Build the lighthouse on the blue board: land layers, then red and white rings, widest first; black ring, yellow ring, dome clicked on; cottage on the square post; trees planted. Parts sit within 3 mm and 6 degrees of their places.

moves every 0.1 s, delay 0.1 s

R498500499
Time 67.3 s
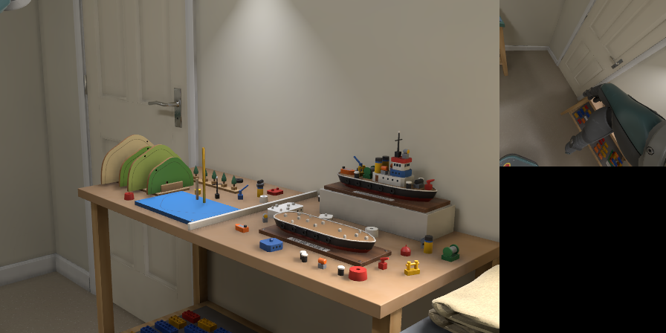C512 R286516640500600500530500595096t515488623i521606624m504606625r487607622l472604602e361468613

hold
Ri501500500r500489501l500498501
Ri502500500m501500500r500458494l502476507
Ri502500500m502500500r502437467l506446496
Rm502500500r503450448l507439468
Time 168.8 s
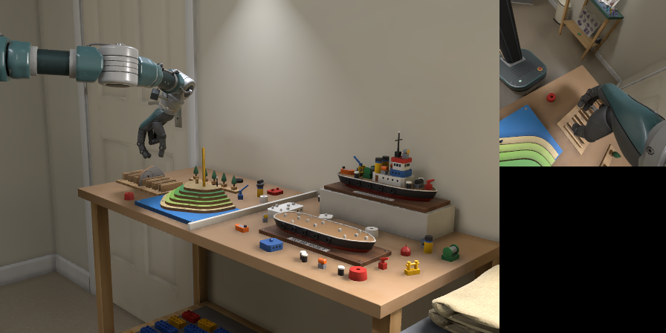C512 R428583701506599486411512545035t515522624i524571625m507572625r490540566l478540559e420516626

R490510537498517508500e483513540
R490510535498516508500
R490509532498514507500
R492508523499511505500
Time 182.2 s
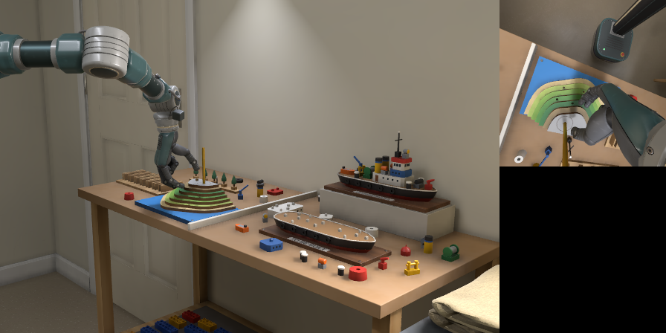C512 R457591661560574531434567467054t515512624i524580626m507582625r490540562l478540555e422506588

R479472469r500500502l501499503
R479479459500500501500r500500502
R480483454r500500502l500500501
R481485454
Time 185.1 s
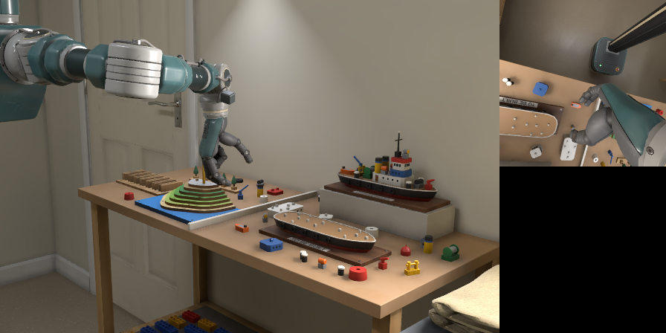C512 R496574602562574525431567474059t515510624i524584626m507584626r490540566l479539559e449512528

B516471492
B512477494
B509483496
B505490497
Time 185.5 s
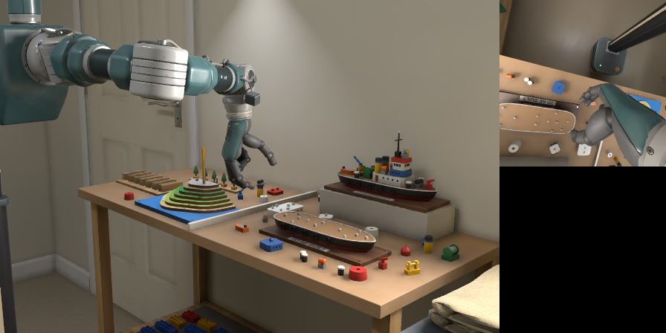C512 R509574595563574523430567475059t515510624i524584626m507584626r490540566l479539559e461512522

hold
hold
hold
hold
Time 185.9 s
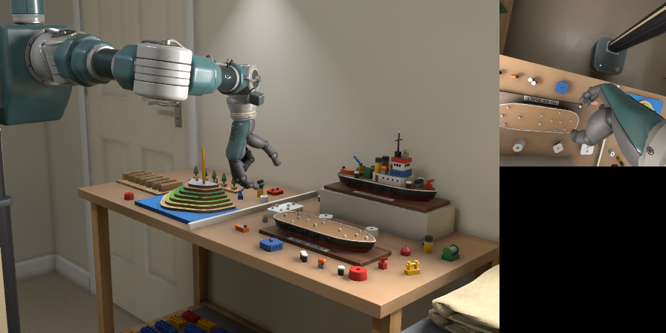C512 R510574594563574523430567475059t515510624i524584626m507584626r490540566l479539559e464512520

hold
hold
hold
hold
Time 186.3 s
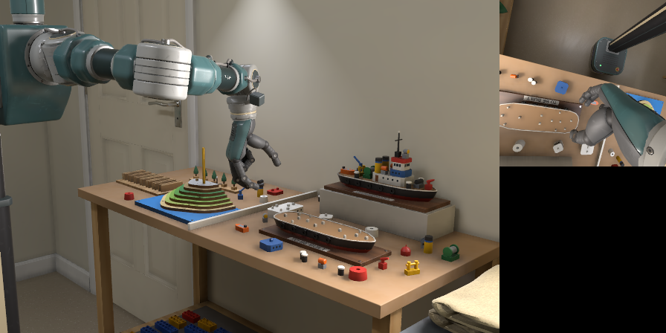C512 R511574594563574523430567475059t515510624i524584626m507584626r490540566l479539559e464512520

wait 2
R499500499500502500500
R500500498500504500500
R501500496500507499500
R502501495500509499500
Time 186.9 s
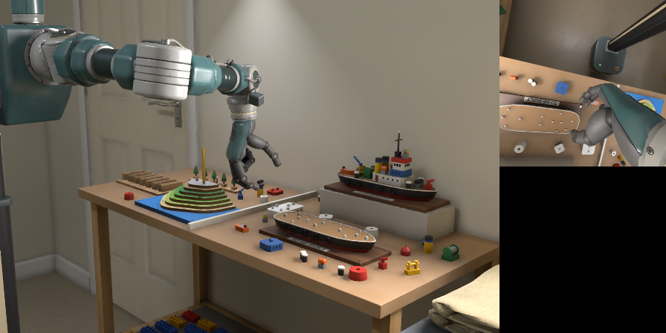C512 R511574593563574522429567477059t515510624i524584626m507584626r490540566l479539559e464512520

R503501493500511499500
R504501492500514499500
R504502491500516499500
R504502490500518498500
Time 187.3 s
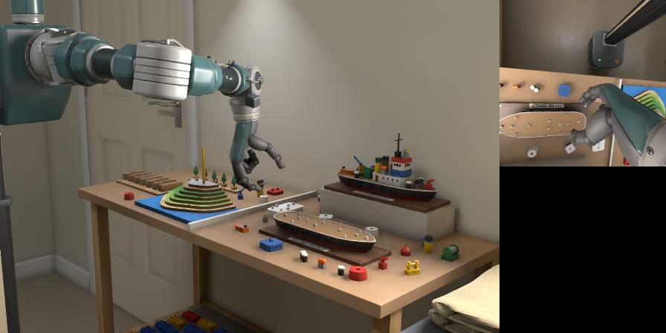C512 R513575590567573511427568489059t515510624i524584626m507584626r490540566l479539559e464512520

R504502489500520498500
R505503488501523498500
R505504487501525497500
R505503486501526497500e500496499
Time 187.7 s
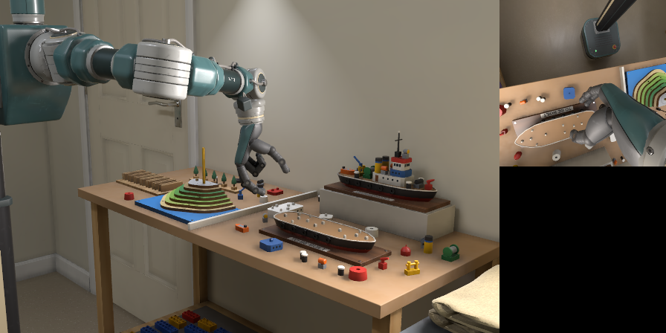C512 R515576585569572492429569510059t515510624i524584626m507584626r490540566l479539559e464512520

R505503485501527497500e501495499
R505504485501529496500e501496500
R504504485502531495500e500499499
R504504485502533495500e500498499
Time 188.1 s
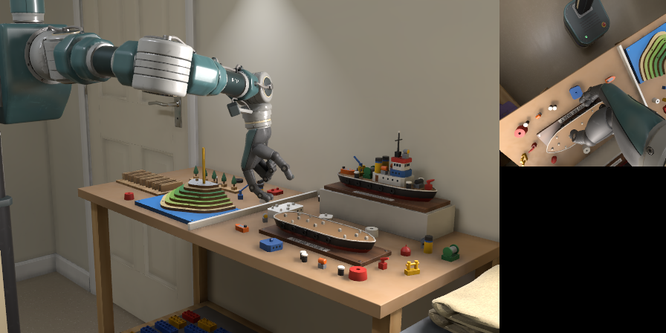C512 R518578578564570466441572537059t515510624i524584626m507584626r490540566l479539559e464510520

R504504485502534494500e501497500
R504505485503535493500
R504505486503536493500
R504505486503536493500
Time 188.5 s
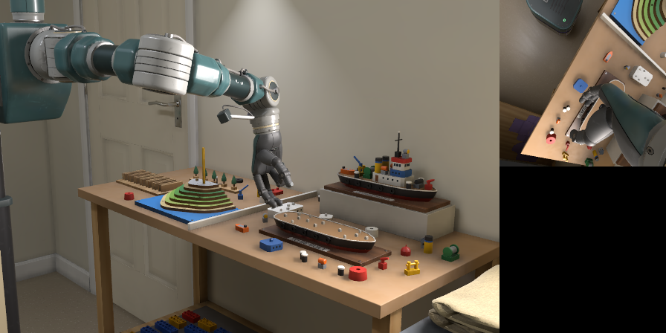C512 R520580571546567442472573562059t515510624i524584626m507584626r490540566l479539559e464509521

R505506487504537491500
R505506487504538490500
R505506487505538490500
R506506489505538489500
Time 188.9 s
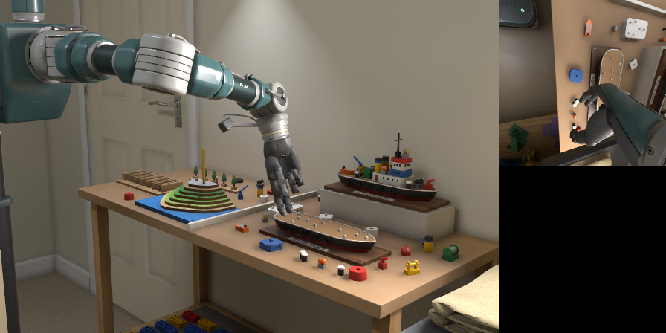C512 R522583565518567428516570570059t515510624i524584626m507584626r490540566l479539559e464509521

R507506489505538488500
R508506490506538488500
R509506490506537487500
R510506490506537486500
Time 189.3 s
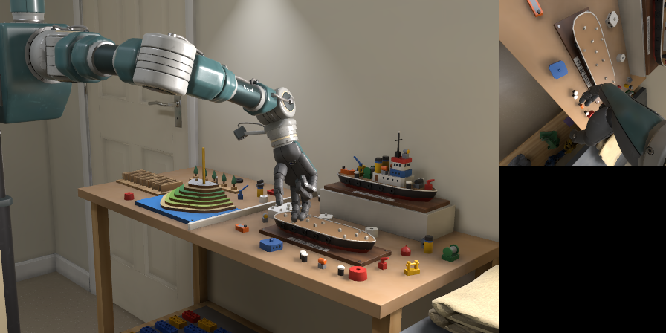C512 R524586560489573432561559553059t515510624i524584626m507584626r490540566l479539559e465509521

R511506490507537486500
R512506489507536485500
R513505490507535485500
R514504490507534485500
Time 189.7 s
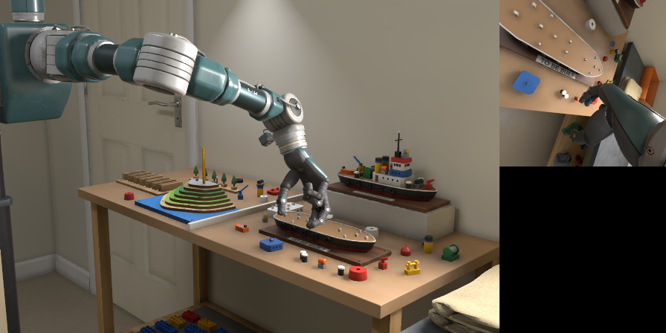C512 R529589557472582451590540517059t515510624i524584626m507584626r490540566l479539559e465509521

R514503489507533484500
R514503489507532484500
R515502488507530484500
R515502488507529484500
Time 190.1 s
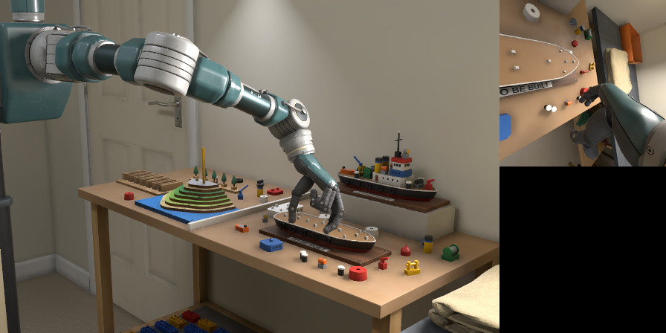C512 R535592553473593474595521475059t515510624i524584626m507584626r490540566l479539559e465509522

R514501487507528484500
R513500488507526484500
R513499487507525484500e501501501
R512499487507523485500
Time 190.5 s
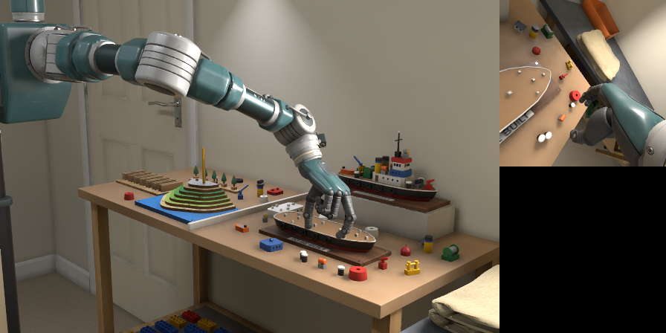C512 R543593549487599493580506441059t515510624i524584626m507584626r490540566l479539559e466509522

R512498487506521486500
R511498488506520487500
R510497489506519487500e502501502
R508497489505517488500e501501501
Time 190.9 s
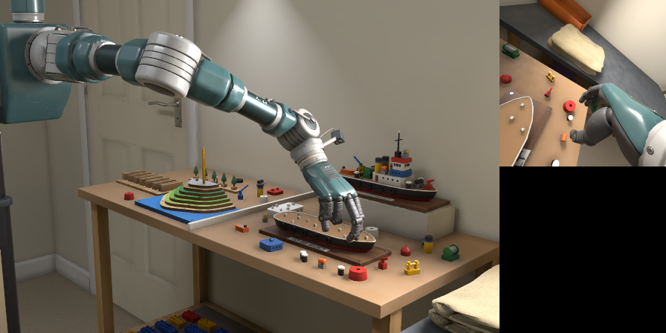C512 R549592544506600504558499419059t515510624i524584626m507584626r490540566l479539559e466509523

R507497490505515489500e501500501
R506497490504513490500
R505497492504512491500
R504498493503510492500e502501501
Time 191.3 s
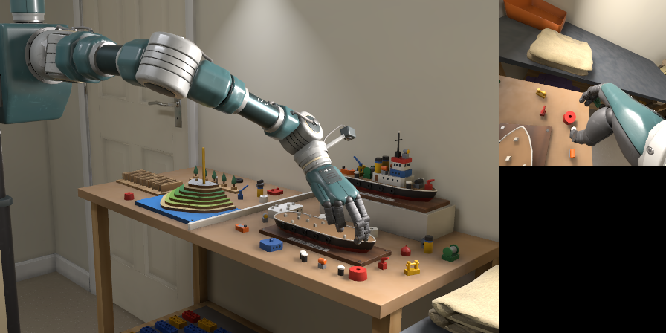C512 R554592540523597508538498408059t515510624i524584626m507584626r490540566l479539559e466509523

R503498494503508493500e501501501
R502498494502507494500e501500501
R501497495502505496500e501500501
R500498497501503497500
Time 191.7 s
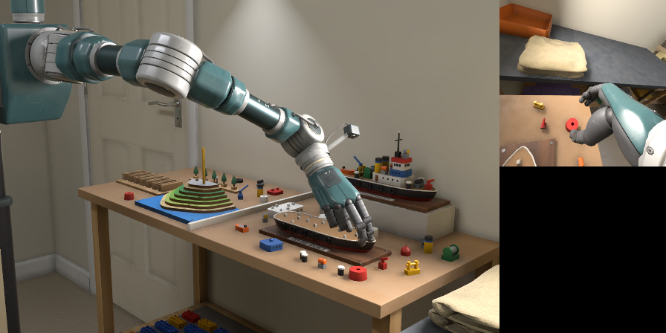C512 R556591537534594509526499403059t515510624i524584626m507584626r490540566l479539559e466510523

Re501500501
R499499500500501500500e502500502
Re502501502
R499499501500500500500e501501501
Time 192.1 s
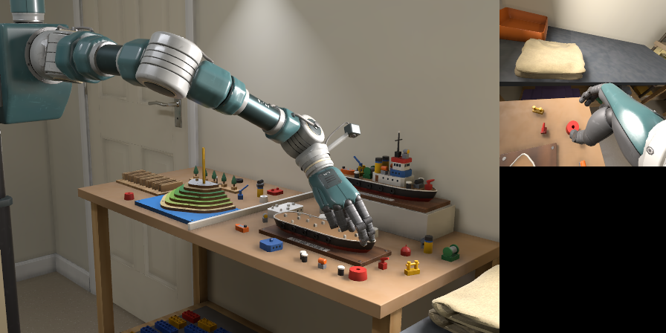C512 R557591537536593509523500403059t515510624i524584626m507584626r490540566l479539559e466509523

Re501500501
R498499500
hold
R499501500
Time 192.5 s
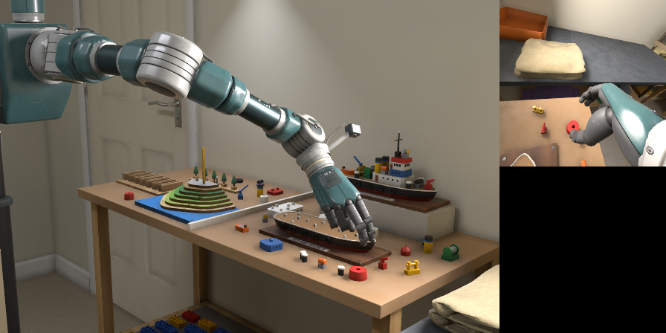C512 R557591537536593509523500403059t515510624i524584626m507584626r490540566l479539559e466510523

R499506500
R499513501
R499520501
R499522501
